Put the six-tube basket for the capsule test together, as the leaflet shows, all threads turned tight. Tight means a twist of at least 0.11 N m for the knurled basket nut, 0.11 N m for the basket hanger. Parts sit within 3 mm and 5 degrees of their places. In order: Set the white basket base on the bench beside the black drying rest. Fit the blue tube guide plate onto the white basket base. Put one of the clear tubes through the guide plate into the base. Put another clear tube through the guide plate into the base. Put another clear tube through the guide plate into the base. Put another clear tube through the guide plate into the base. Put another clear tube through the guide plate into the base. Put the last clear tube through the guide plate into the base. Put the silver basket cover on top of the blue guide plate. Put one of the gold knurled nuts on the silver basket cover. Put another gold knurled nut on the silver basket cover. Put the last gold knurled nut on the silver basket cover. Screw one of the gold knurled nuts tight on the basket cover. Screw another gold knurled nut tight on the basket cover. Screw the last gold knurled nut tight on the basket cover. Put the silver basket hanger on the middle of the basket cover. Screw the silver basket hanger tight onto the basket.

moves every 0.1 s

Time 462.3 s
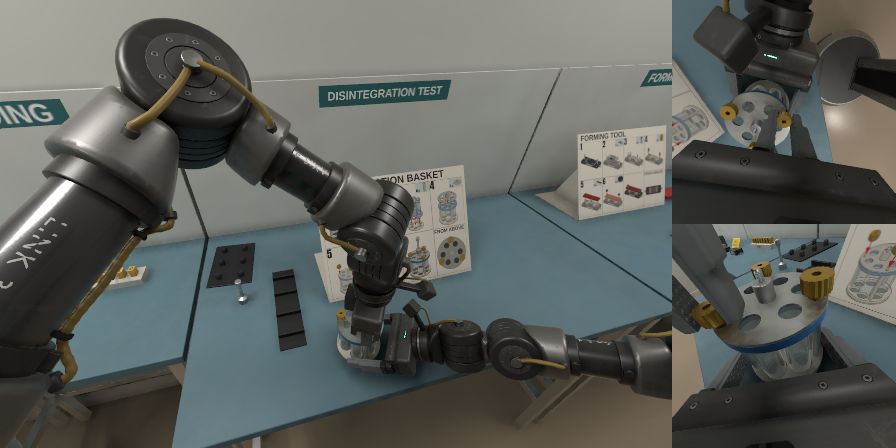C537 R510642335413539529531500595095e625591291 L515623325500600501471500404019e465515319

L500501500500566500500
L500500500499565500500e497503502
L500500500499566500500
L500501500500561500500
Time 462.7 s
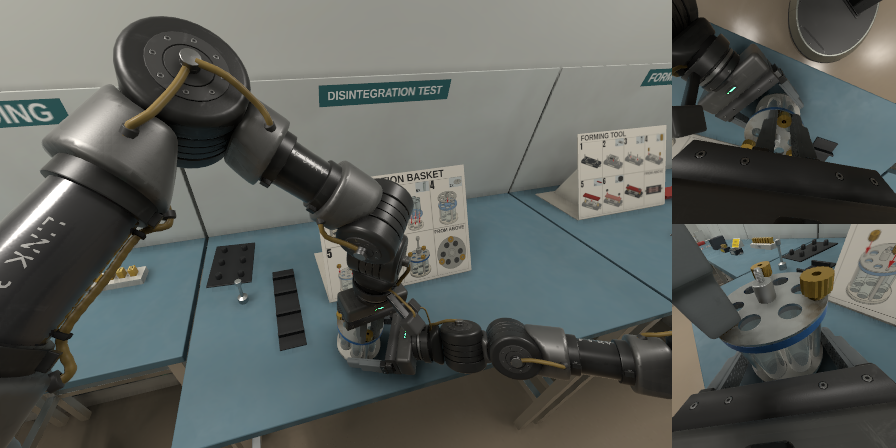C537 R510642335413539529531500595095e625591291 L515622325500600500404500472019e464515319

L500500500500541500500
L500500500500518500500
hold
hold
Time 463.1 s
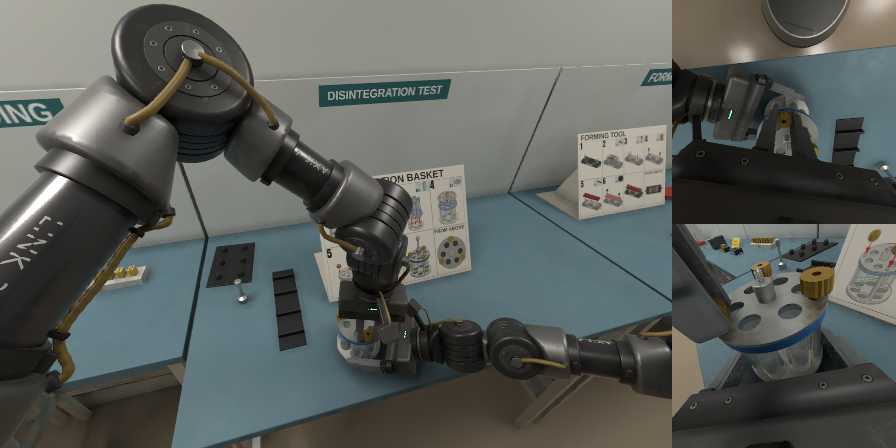C537 R510642335413539529531500595095e625591291 L515622325500600500400500508019e466513317

L500500500500476500510
L500500500500452500509
L500500500500437500500
L499500500500436500500
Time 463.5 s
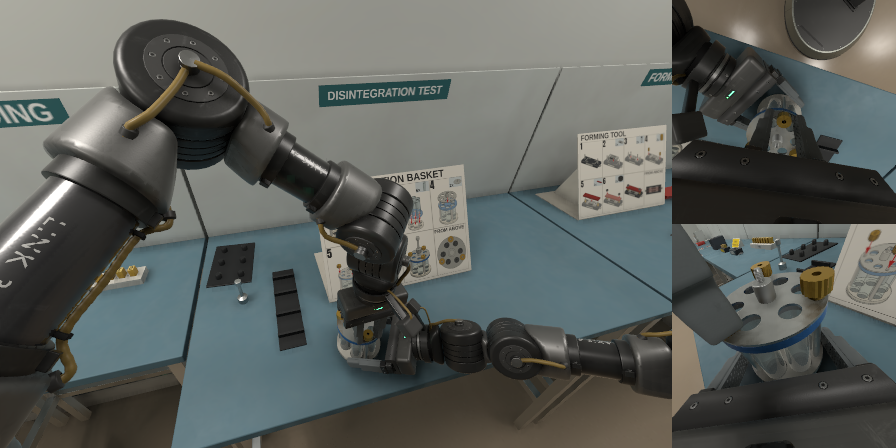C537 R510642335413539529531500595095e625591291 L515623325500600500409500459029e464516320

L499500500500436500500
L500501500500436500500
L500500500500436500500
L500500500500436500500e497512506
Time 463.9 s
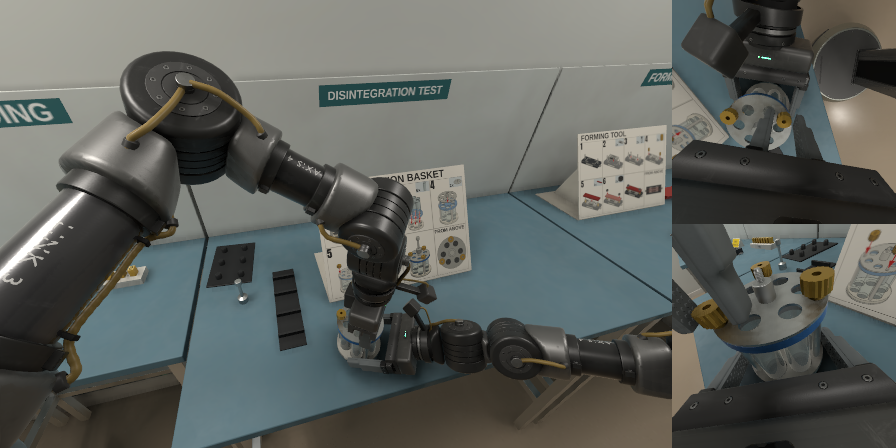C537 R510642335413539529531500595095e625591291 L515623325500600500462500407028e461522323

L500500500500436500500
L500500500500435500500
L500500499500436500500
L500500500500436501500
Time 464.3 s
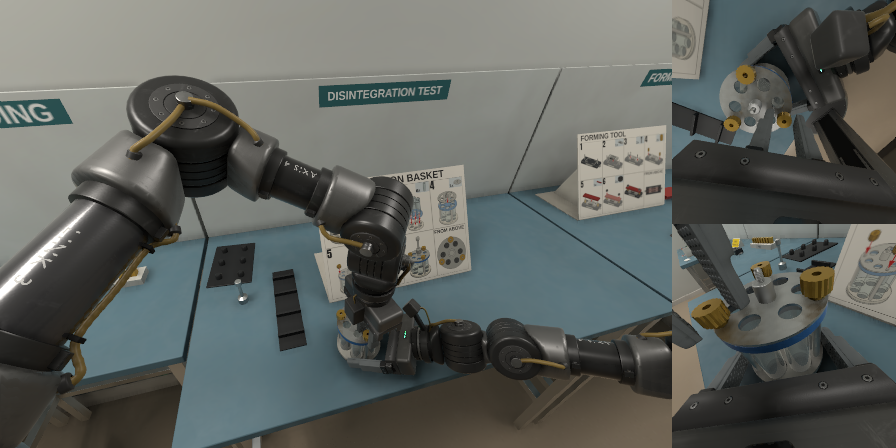C537 R510642335413539529531500595095e625591291 L515623325500600500555500417028e459527326

L500500500500436501500e499511504
L500500500500436500500
L500500500500435500500e499503501
L500500500500435500500e500501500
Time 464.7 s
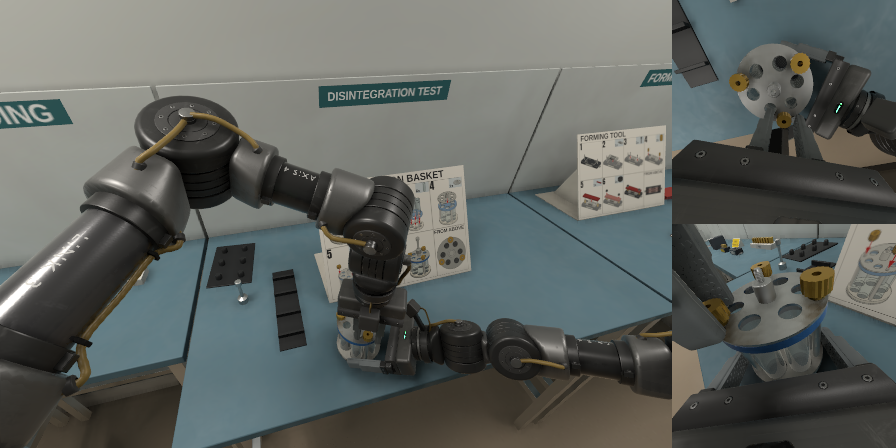C537 R510642335413539529531500595095e624591291 L515623325500600500597500477028e458531327

L500500500500435501500e501501500
L500500499500436500500e500500500
L500500500500436500500
L499500500500436500500e499499500
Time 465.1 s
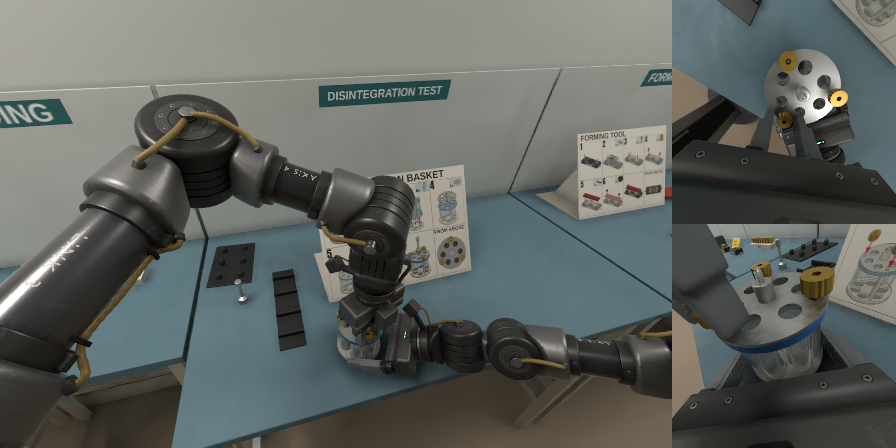C537 R510642335413539529531500595095e625591291 L515623325500600500573500568028e458531327

L500500500500436500500e500499500
L500500500500436500500e501498499
L500500499500435500500e501498499
L500500500500435500500
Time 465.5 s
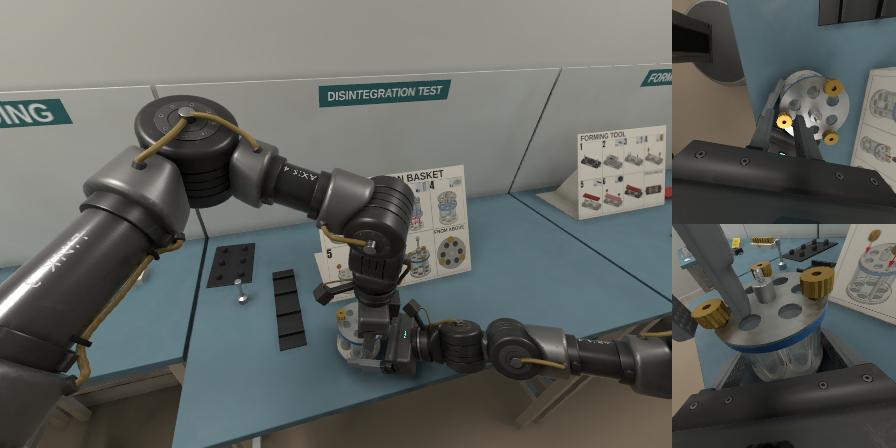C537 R510642335413539529531500595095e625591291 L515623325500600500496500600028e458531327

L500500500500436500500e498506502
L500500500499444500472e499500500
L499500500499484500500
L500499500500530500500e504486495
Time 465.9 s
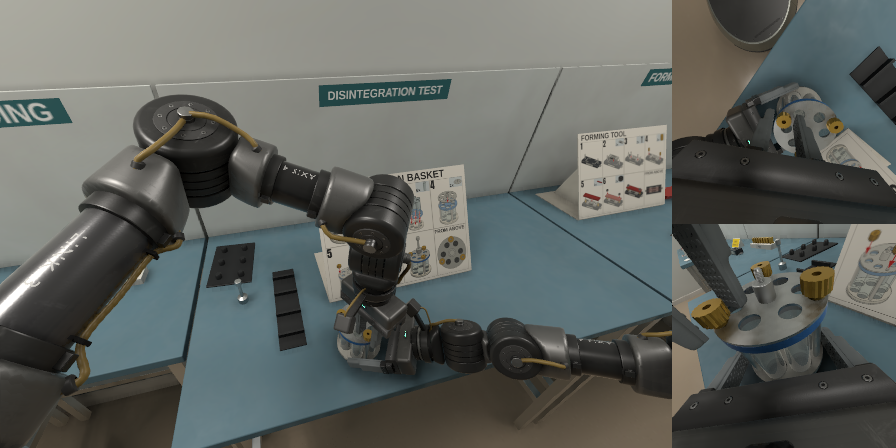C537 R510642335413539529531500595095e625591291 L515623325500600499435501576028e458530327

L500500500500559500500
L500500500500566500500
L500500500500567500500e505485494
L500500500500566500500
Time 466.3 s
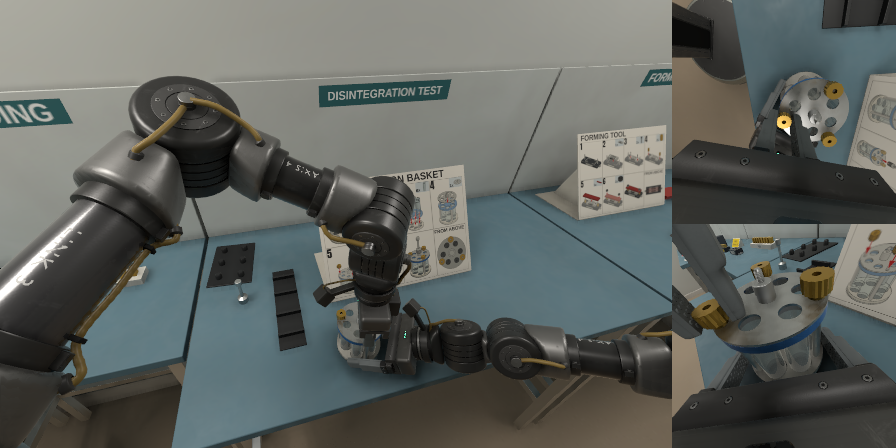C537 R510642335413539529531500595095e625591291 L515623325500600500513501599019e460526325

L500500500500566500500
L500500500500566500500e506485492
L500500500500566500500
L500500500500566500500
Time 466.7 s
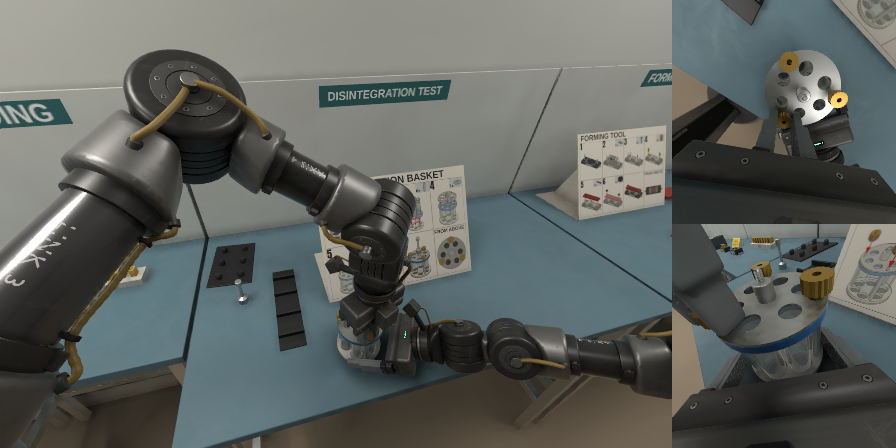C537 R510642335413539529531500595095e625591291 L515623325499600500586501552019e463520322

L499500500500565500500e506486491
L499500500500566500500
L499500500500566500500e503493496
L499500500500566500500
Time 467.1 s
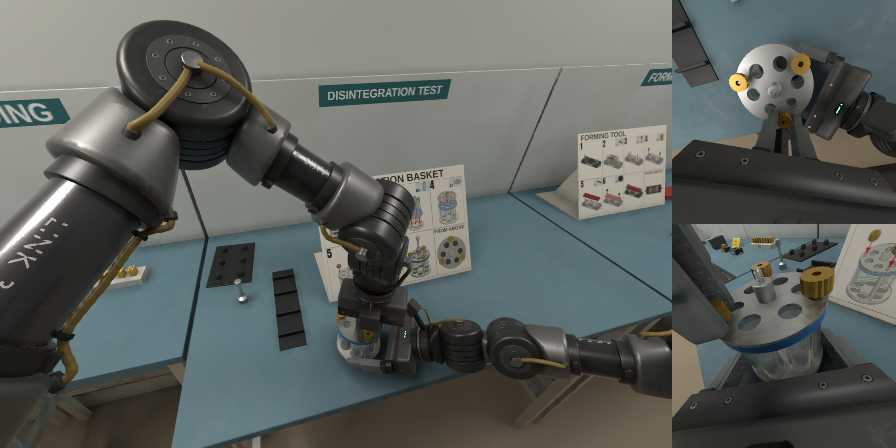C537 R510642335413539529531500595095e624591291 L515623325500600500594501467019e465515319

L499500500500566500500e499501501
L499500500500566500500
L499500500500565500500e499502501
L499500500500566500500
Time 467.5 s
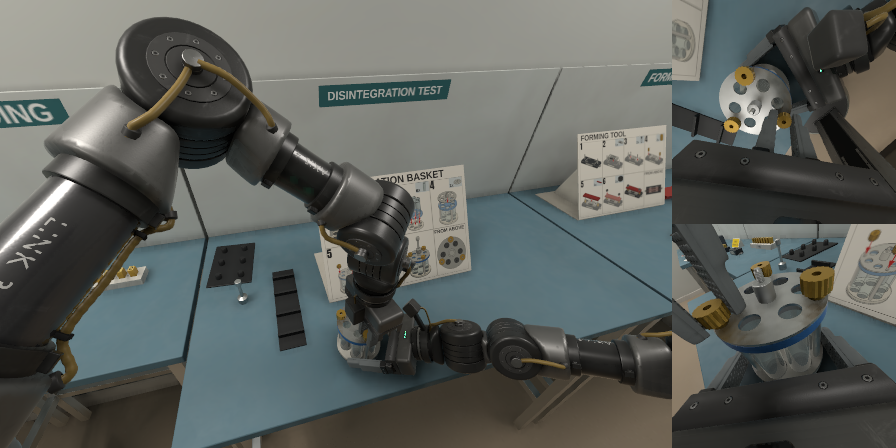C537 R510642335413539529531500595095e625591291 L515623325500600501534501406019e465515319

L499500500500566500500e498503502
L499500500500566500500
L499500500500566500500e499502501
L499500500500566500500e500499500
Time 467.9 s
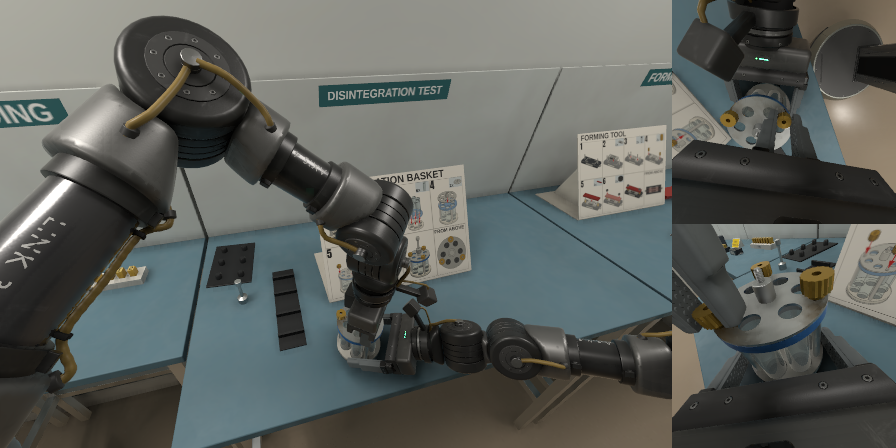C537 R510642335413539529531500595095e625591291 L515623325501600501449501414019e465515319

L500500500500566500500e498502502
L500500500500566500500
L500500500500566500500
L499500500500562500500
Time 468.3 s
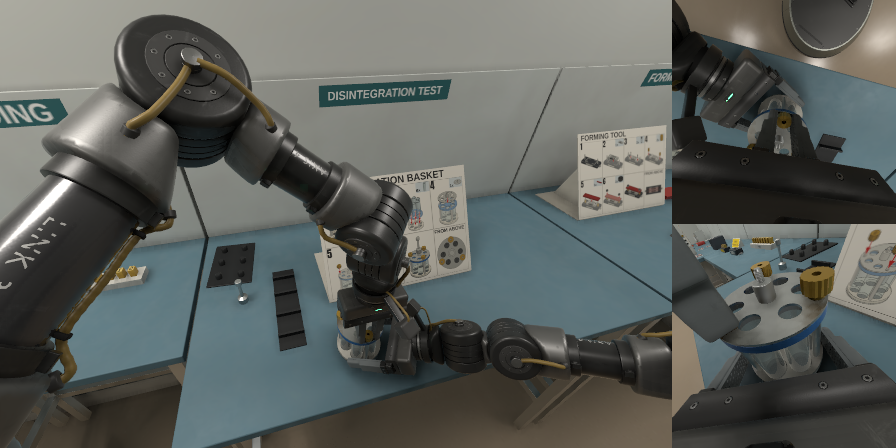C537 R510642335413539529531500595095e625591291 L515623325501600500401501485019e465514318

L499500500500542500500
L500500500500518500500
hold
hold
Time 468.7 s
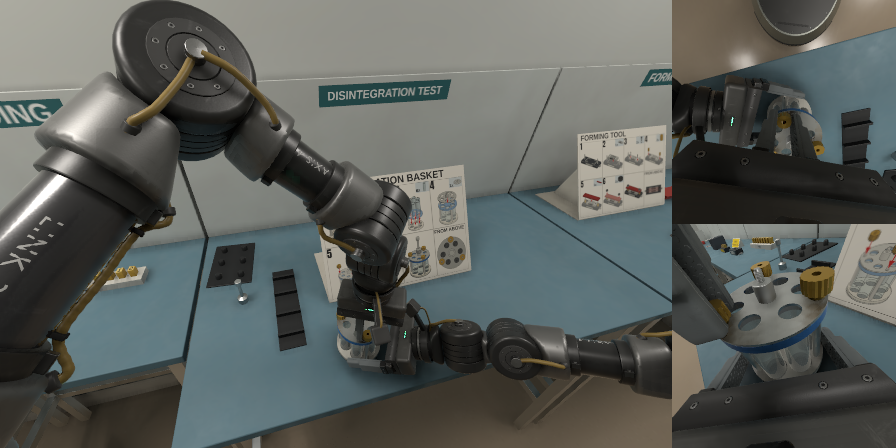C537 R510642335413539529531500595095e625591291 L515623325501600500402501522019e466512317

L500500500500475500510
L500500500500451500509
L500500500500436500500
L499500500500435500500
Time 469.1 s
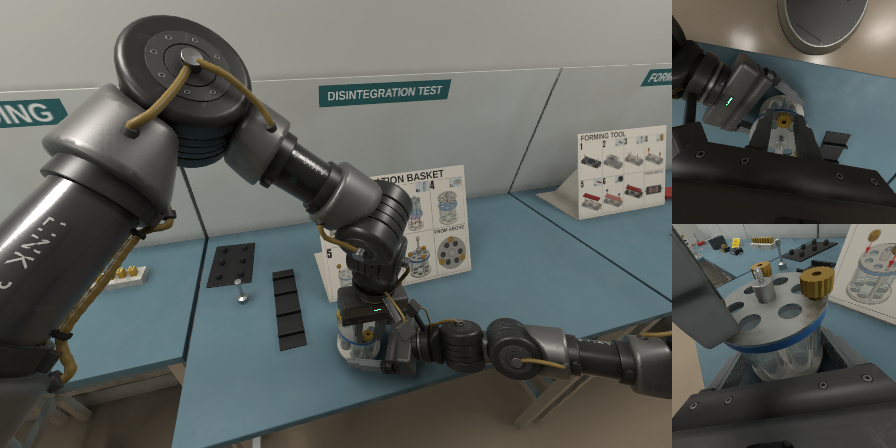C537 R510642335413539529531500595095e625591291 L515623325501600500404501471028e464515319

L499500500500434500500
L500500500500434500500
L500500500500434500500
L500500500500434500500e496512506
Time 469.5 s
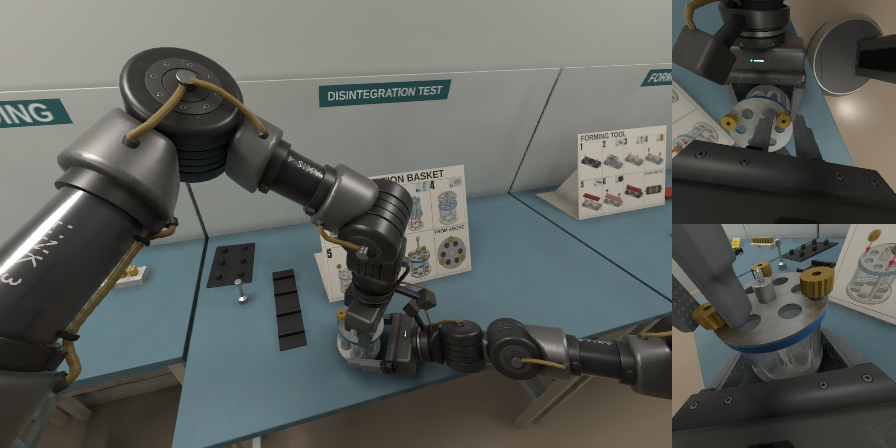C537 R510642335413539529531500595095e625591291 L515623325501600500462501407028e461521323

L500500500500434500500
L500500500500435500500
L500500500500435500500
L500500500500435501500
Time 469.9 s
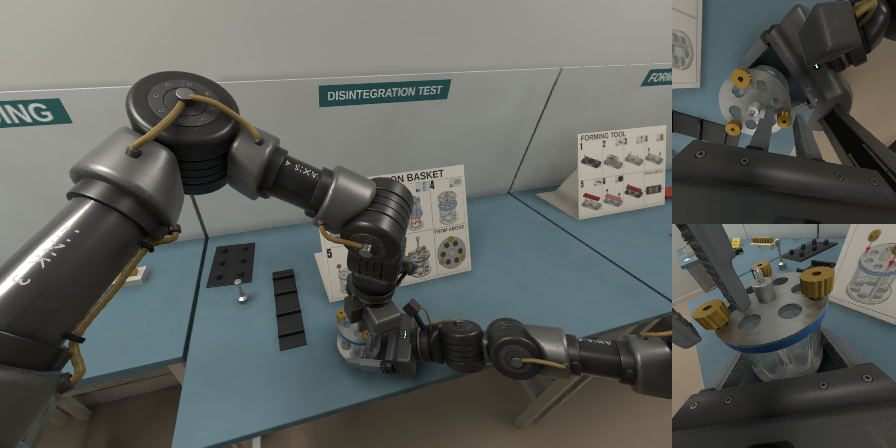C537 R510642335413539529531500595095e625591291 L515623325500600501547500412028e459526325

L500500500500434500500e499511504
L500500500500434500500
L500500500500434500500
L500500500500434500500e500503501
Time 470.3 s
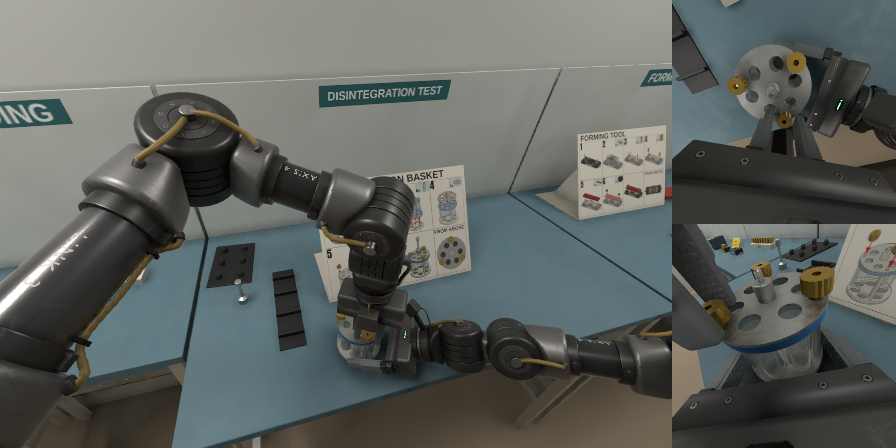C537 R510642335413539529531500595095e625591291 L515623325500600500595500470028e458531327

L500500500500435500500
L500500499500435500500e501498499
L500500499500434500500e500500500
L499500500500434500500e499499500
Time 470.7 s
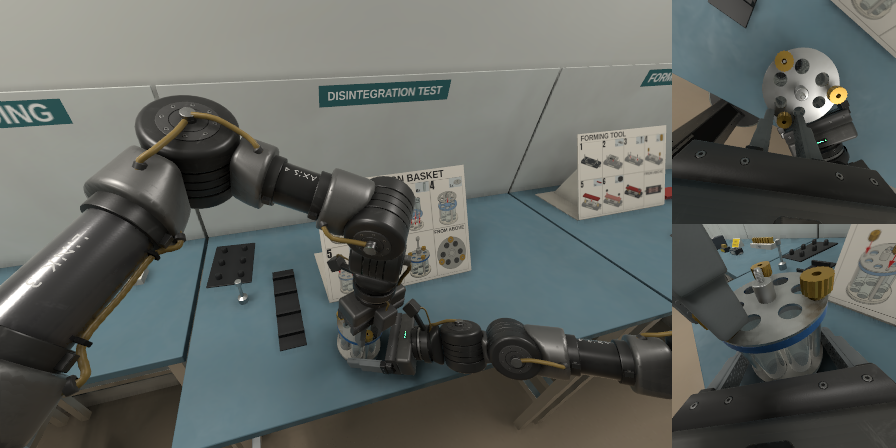C537 R510642335413539529531500595095e625591291 L515623325500600500577500564028e458531327

L500500500500434500500e500499500
L500500500499434500500
L500499500500434500500e499499500
L500500500500434500500e499500500
